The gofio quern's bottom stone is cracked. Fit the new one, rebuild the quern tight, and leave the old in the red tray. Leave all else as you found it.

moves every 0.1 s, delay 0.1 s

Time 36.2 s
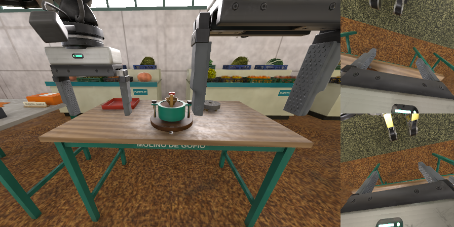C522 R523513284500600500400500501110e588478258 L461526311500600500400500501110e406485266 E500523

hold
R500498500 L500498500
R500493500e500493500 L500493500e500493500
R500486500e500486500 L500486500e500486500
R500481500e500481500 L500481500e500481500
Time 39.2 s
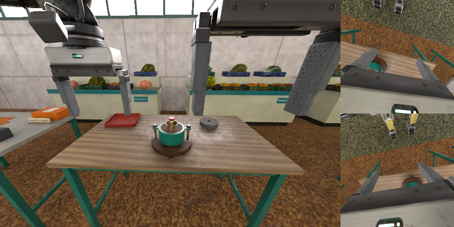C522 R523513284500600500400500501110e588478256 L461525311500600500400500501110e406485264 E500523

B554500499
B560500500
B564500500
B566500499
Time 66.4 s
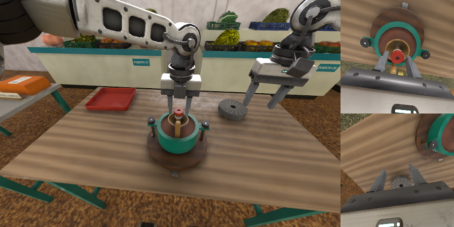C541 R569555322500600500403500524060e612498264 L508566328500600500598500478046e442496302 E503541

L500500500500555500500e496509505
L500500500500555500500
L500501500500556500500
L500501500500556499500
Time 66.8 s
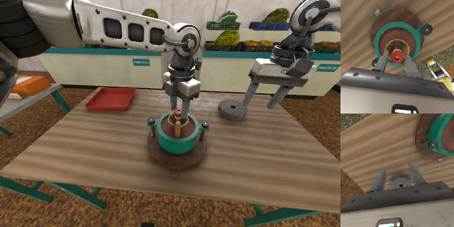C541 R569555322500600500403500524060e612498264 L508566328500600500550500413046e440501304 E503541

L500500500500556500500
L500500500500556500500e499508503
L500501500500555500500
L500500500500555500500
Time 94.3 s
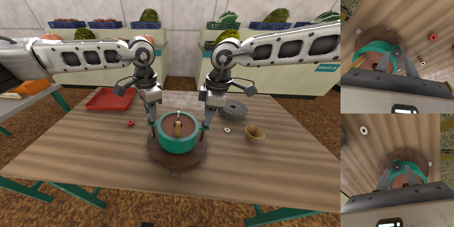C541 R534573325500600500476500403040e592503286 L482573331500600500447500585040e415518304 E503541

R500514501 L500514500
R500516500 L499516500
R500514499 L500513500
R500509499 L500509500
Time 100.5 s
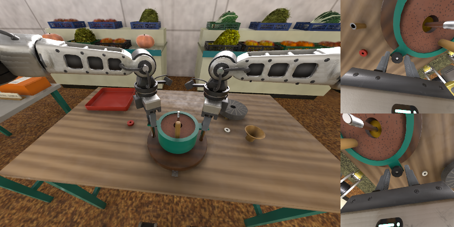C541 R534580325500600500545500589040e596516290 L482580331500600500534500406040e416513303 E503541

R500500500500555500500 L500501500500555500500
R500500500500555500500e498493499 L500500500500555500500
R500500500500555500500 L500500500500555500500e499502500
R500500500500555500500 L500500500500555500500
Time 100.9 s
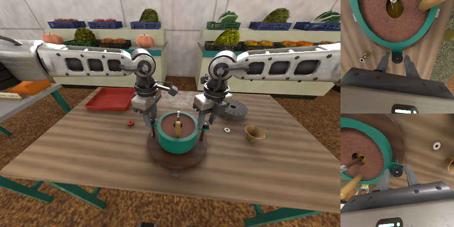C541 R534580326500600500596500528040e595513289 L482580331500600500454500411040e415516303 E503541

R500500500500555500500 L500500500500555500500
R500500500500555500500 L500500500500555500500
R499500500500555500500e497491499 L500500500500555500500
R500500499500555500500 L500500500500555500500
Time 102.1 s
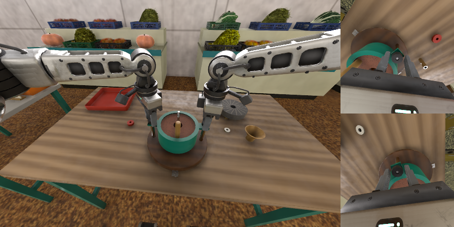C541 R533580326500600500473500404040e592505288 L482580331500600500448500586040e415521304 E503541

hold
R500500500500499500460 L500500500500499500460
hold
R500500500500500500500 L500500500500500500500
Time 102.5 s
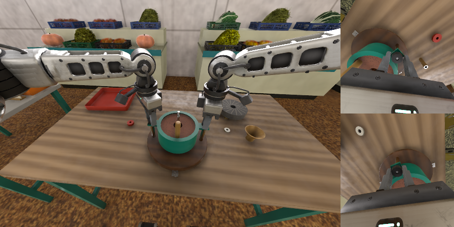C541 R533580325500600500473500404027e592504288 L482580331500600500448500586027e415521304 E503541

hold
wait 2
R500500500500477500500 L500500500500477500500
R500500500500454500500 L500500500500454500500e499496499
R500500500500446500500 L500500500500446500500
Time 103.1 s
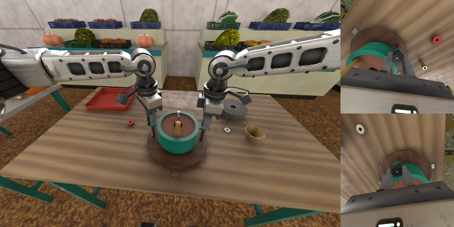C541 R533580325500600500477500403027e592505288 L482580331500600500445500584026e415521304 E503541

R500500500500445500500 L500500500500445500500
R500500500500445500500 L500500500500445500500e500494499
R500500501500445500500 L500500500500445500500
R500500501500445500500 L500500500500445500500
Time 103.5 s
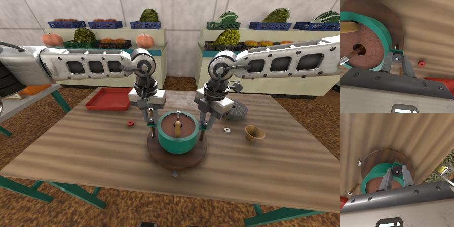C541 R533580325500600500563500422027e594509289 L482580331500600500400500508026e415519304 E503541

R500500501500445500500 L500500500500445500500
R500500501500445500500e501504500 L500500500500445500500e502493500
R500500501500445500500 L500500500500445500500
R500500501500445500500 L500500500500445501500
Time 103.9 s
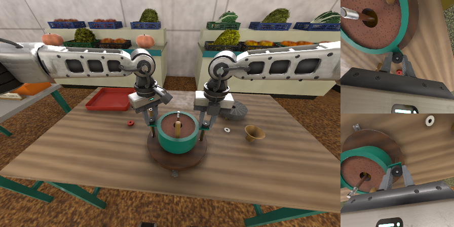C541 R534580325500600500600500493027e595512289 L482580331500600500426500432026e415517304 E503541

R500500501500445500500 L500500500500445501500
R500500501500445500500 L500500500499445500500
R500500501500445500500e500503501 L500500500499445500500e503492499
R499500501500445500500 L500500500499445500500
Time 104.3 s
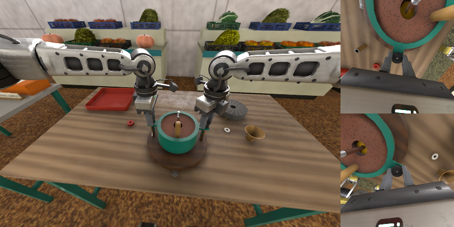C541 R534580325500600500573500568027e595515289 L482580331500600500500500400026e415515303 E503541

R499500501500444500500 L500500500499444500500
R499500501500444500500 L500500500499445500500
R499500500500445500500 L500500500499445500500
R499500500500445500500e501502500 L500500500499445500500e502491498
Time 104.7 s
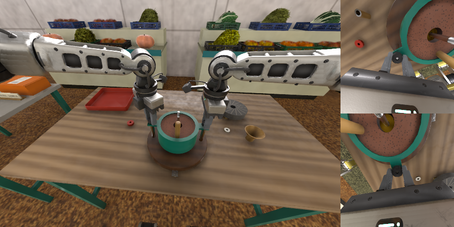C541 R534580326500600500498500600027e596517290 L482580331500600501573500432026e416512303 E503541

R499500500500445500500 L500500500499445500500
R499500500500445500500 L500500500499445500500
R499500500500445500500 L500500500499445499500
R500500500500445500500 L500500500499445499500
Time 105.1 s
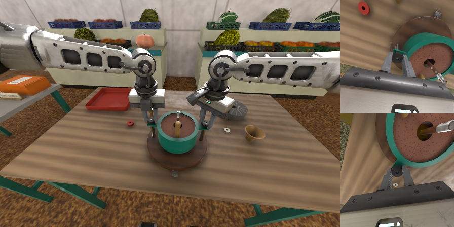C541 R534580326500600500426500567027e596519290 L482580331500600501600500508026e417509302 E503541

R500500500500445500500e500502500 L500500500499444499500e504490498
R500500500500445500500 L500500500500444499500
R500500500500445500500 L500500500500445499500
R500500500500445500500 L500500500500445499500
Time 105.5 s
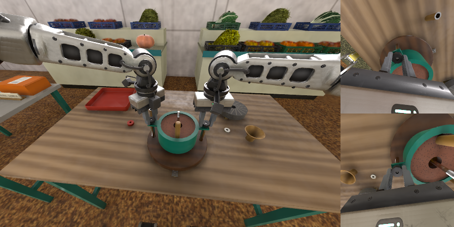C541 R534580326500600500400500491027e596521290 L482580331499600500561500579026e419505301 E503541

R500500500500447500500 L500500500500448499500
R500500500500463500500e500500500 L500500500500464500500
R500500500500481500513 L500500500500481500514
R500500500500492500500 L500500500500492500500
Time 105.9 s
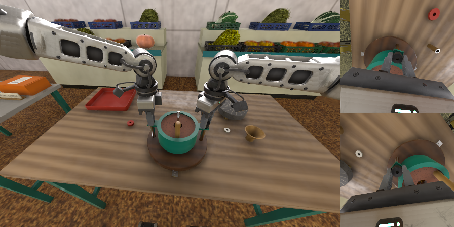C541 R533580326500600500431500428027e596522290 L482580331500600500495500600026e420502300 E503541

hold
hold
R500500500500504500500 L500500500500504500500
R500500500500523500500 L500500500500523499500
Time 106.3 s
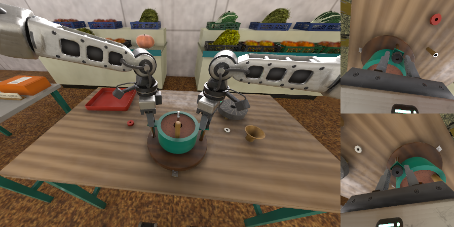C541 R534580326500600500436500423040e596522290 L482580331500600500488500599040e421501300 E503541

R500500500500544500500 L500500500500544499500
R500500500500553500500 L500500500500553500500
R500500500500555500500e499494499 L500500500501555500500e498507502
R500500500500555500500 L500501500501555500500
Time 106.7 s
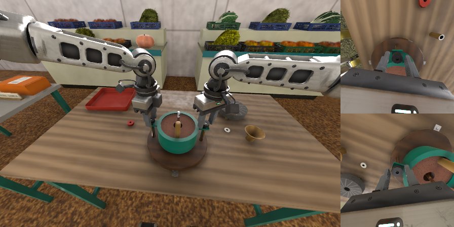C541 R534580326500600500406500467040e597522290 L482580331500600500541500591040e419505301 E503541

R500500500500555500500 L500500500500555500500
R500500500500555500500 L500500500500555500500
R500500500500555500500e500494499 L500500501500555500500
R500500500500555500500 L500500500500555500500
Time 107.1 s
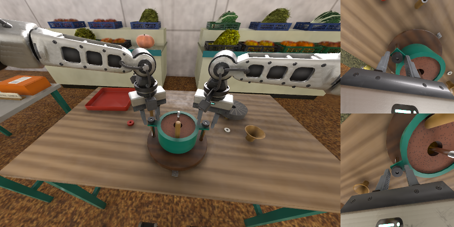C541 R534580325500600500412500547040e596520290 L482579331500600500595500532040e417508302 E503541

R500500500500555500500 L500500500500555500500
R500500500500556500500 L500500500500555500500e498506501
R500500500500556500500 L500500500500555500500
R500500500500555500500e499493499 L500500500500555500500
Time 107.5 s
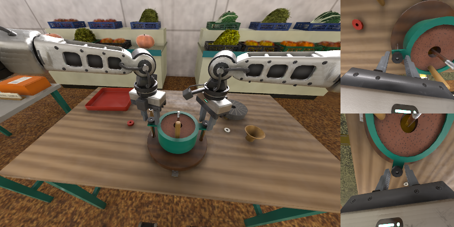C541 R534580325500600500475500597040e596518290 L482580331500600500588500452040e417511303 E503541

R500500500500555500500 L500501500500555500500
R500500500500555500500 L500500500500555499500
R500500500500555500500 L500500500500555500500e498504500
R500500500500555500500 L500500500500555500500
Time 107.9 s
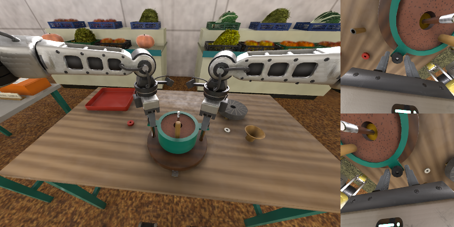C541 R534580325500600499554500584040e595516290 L482580331500600500524500403040e416515303 E503541

R500500500500555500500e498492499 L500500500500555500500
R500500500500555500500 L500500500500555500500
R500499500500555500500 L500500500500555500500
R500500500500555500500 L500500500500555500500e499503500
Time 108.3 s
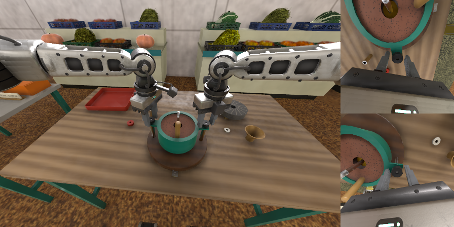C541 R534580326500600500599500517040e595513289 L482580331500600500445500416040e415517304 E503541

R500500500500555499500 L500500500500555500500
R500500500500555499500e497491499 L500500500500556500500
R500500500500555500500 L500500500500556500500
R500500500500555500500 L500500500500555500500
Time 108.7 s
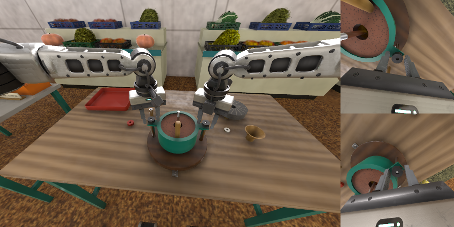C541 R534579326500600500579500439040e594510289 L482579331500600500401500484040e415518304 E503541

R500500500500555500500 L500500500500555500500
R500500500500555500500e496490498 L500500500500555500500e500502501
R500500500500552500500 L500500500500552500500
R499500500500537500500 L500500500500536500500
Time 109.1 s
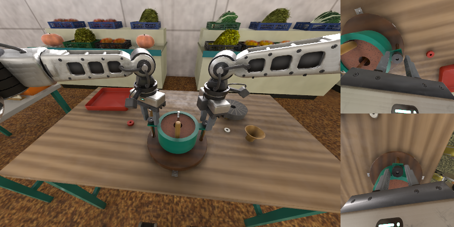C541 R534580326500600500509500400040e593507288 L482580331500600500421500562040e415521304 E503541

R500500500500519500500 L500500500500519500500
R500500500500507500500 L500500500500508500500
R500500500500502500500
R500500500
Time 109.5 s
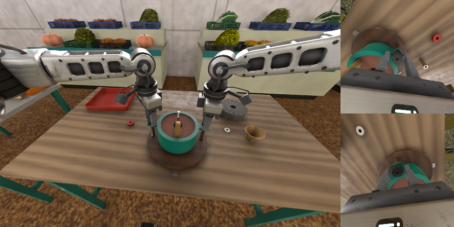C541 R534580326500600500474500404040e592505288 L482579331500600500448500586040e415521304 E503541

R500500500500500500460 L500500500500499500460
hold
L500500500500500500500
hold
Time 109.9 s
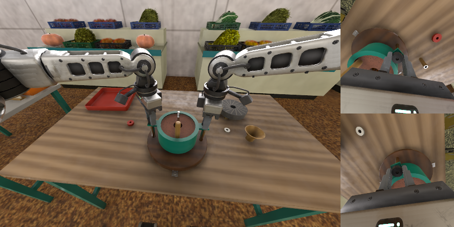C541 R533580325500600500473500404028e592505288 L482579331500600500448500586028e415521304 E503541

hold
hold
R500500500500478500500 L500500500500478500500
R500500500500456500500 L500500500500457500500
R500500500500449500500 L500500500500449500500e500494499
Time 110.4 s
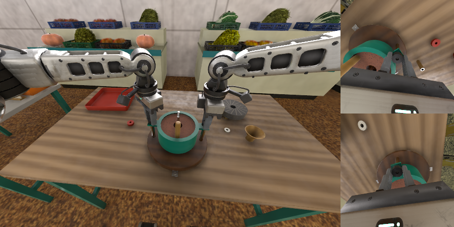C541 R534580325500600500485500401028e592505288 L482579331500600500438500579028e415521304 E503541

R500500500500448500500 L500500500500448500500
R500499500500448500500 L500500500500448500500
R500499501500448500500 L500500500500448500500
R500499501500448500500e501504501 L500499500500448500500e502494499
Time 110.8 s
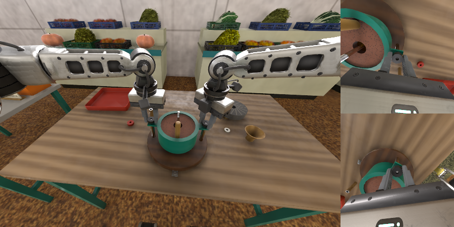C541 R533580325500600500566500425028e594509289 L482579331500600500400500504028e415519304 E503541

R500499501500448500500 L500499500500448500500
R500499501500448500500 L500499500500448500500
R500499501500448500500 L500499500499448500500
R500499501500448500500 L500499500499448500500e501493499
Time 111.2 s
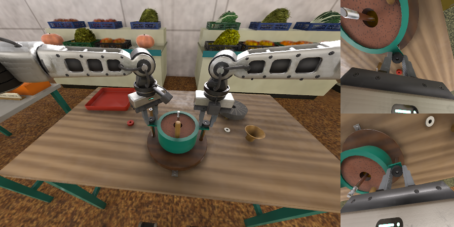C541 R534579325500600500600500493028e595512289 L482579331500600500426500432028e415517304 E503541

R500499501500448500500 L500499500500447500500
R500499501500448500500e500503501 L500499500499447500500
R500499501500448500500 L500499500499448500500
R500498501500448500500 L500499500499448500500
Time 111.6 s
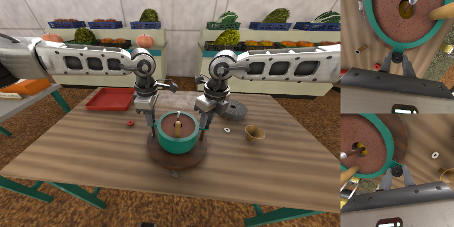C541 R534580325500600500576500565028e595514289 L482579331500600500496500400028e415515303 E503541

R500498501500448500500 L500499500499448500500
R499498501500448500500 L500498500499448500500e503492499
R499498500500448500500 L500498500500448500500
R499498500500447500500e500500500 L500498500500448500500
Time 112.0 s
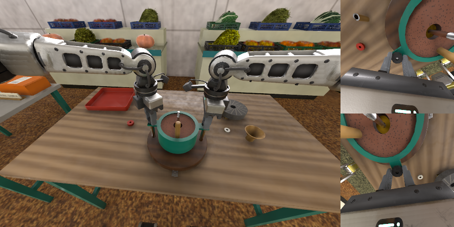C541 R534579325500600500508500600028e596517290 L482579331500600500567500426028e416513303 E503541

R500498500500447500500 L500498500500448500500
R500498500500448500500 L500498500500448500500
R500498500500448500500 L500498500500448500500e502491498
R500498500500448500500 L500498500500447500500
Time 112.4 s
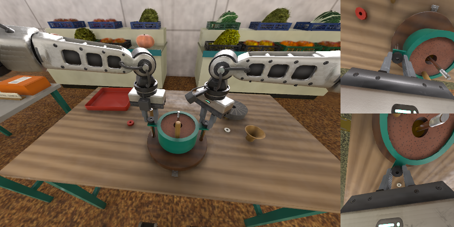C541 R534579325500600500435500576028e596518290 L482579330500600500600500495028e417510302 E503541

R500498500500448500500 L500498500500447500500
R500498500500448500500 L500498500500448500500
R500497500500448500500e500500500 L500498500500448500500e503489497
R500497500500448500500 L500498500500448500500
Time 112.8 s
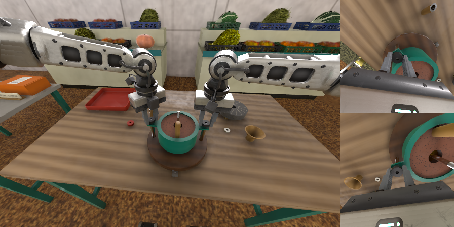C541 R534579325500600500402500518028e596521290 L482579331500600500581500559028e418507302 E503541

R500497500500448500500 L500497500500448500500
R500499500500448500500 L500498500500448500500
R500501500500451500500 L500501500500452500500
R500501499500469500500 L500501500500470500500
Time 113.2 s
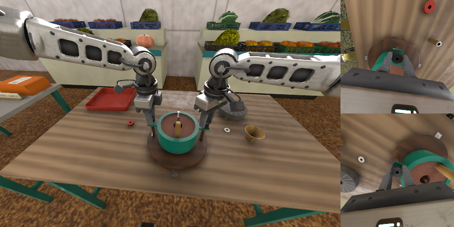C541 R534579326500600500423500436028e596522290 L482579331500600500506500600028e420502301 E503541

L500500499500489500500
R500500500
L500500500
R500499500 L500499500500501500500
R500493500500506500500 L500493500500506500500
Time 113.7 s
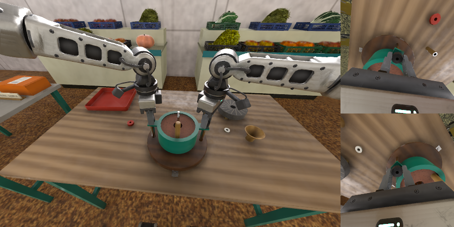C541 R534579326500600500436500423028e597523290 L482579331500600500488500599028e420501300 E503541

R500486500500512500500e499490499 L500486500500511500500
R500483500500516500500e498488499 L499482501500515500500
R501484501500517500500e498490499 L498483501500517500500
R503488503499518500500 L497489503500517500500
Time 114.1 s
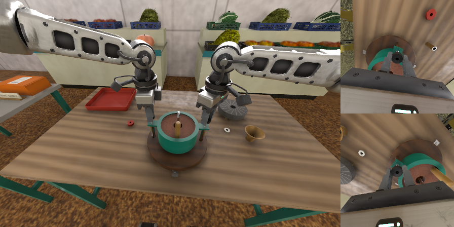C541 R534574326500600500425500434028e596519290 L482574331500600500503500600028e419500299 E503541

R505492504500518500500 L496496506500517500500
R507498506500518500500 L494504508500518500500
R509504508500518500500 L492511510500518500500
R510509509500518500500 L491516511500518500500
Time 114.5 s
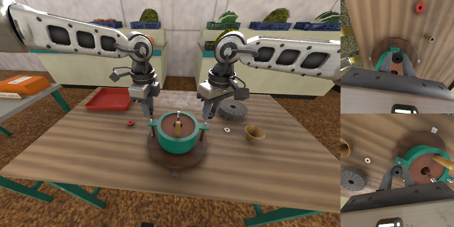C541 R536570327500600500410500457028e597517289 L480571333500600500529500596028e418501299 E503541

R511511510500518500500 L491517512500517500500e498509503
R512512510500518500500 L491517512500517500500
R513512510500518500500 L491517511500518500500
R512512511500518500500 L490517512501518500500
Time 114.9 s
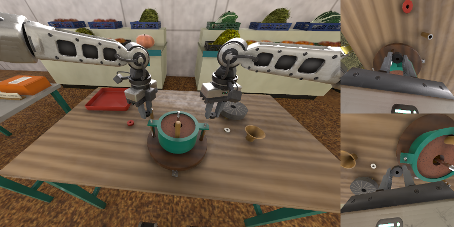C541 R540575331500600500401500483028e598520288 L476578338500600500553500585028e417506301 E503541

R511512511500518500500 L491517512501518500500
R512513510500517500500 L491517512500517500500
R513513510500517500500 L491517511500517500500
R512512510501517500500e501502500 L490517511500518500500
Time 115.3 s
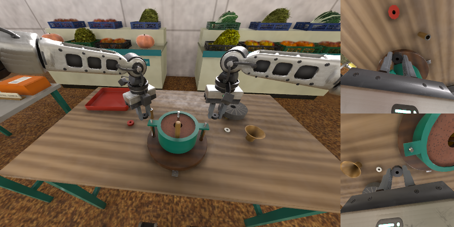C541 R546580336500600500400500510028e600522288 L472586343500600500574500567028e416512302 E503541

R510512509501516499500 L490518512500518500500
R509513509500515500500 L491518512500517500500
R509515508500514500500 L491517512501517500500
R509515507500512500500 L491517512501518500500
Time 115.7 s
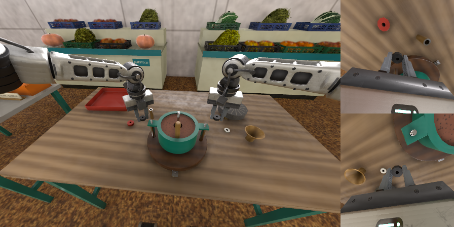C541 R550586340500600500406500534028e600524288 L468594348500600500589500546028e415518304 E503541

R508516506500511500500 L491517511500517500500
R507519506500511500500 L493520509500513500500
R507524506500510500500 L495522506500509500500
R506530506500508500500 L498520503500505500500
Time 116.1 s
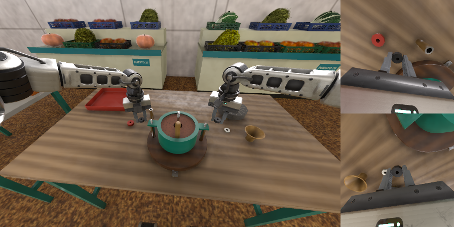C541 R554593343500600500414500550028e600528288 L464602353500600500597500523028e416523305 E503541

R504534504500506500500 L500515501
R502528501501504500500 L500509500
R500519500 L500504500
R499509500
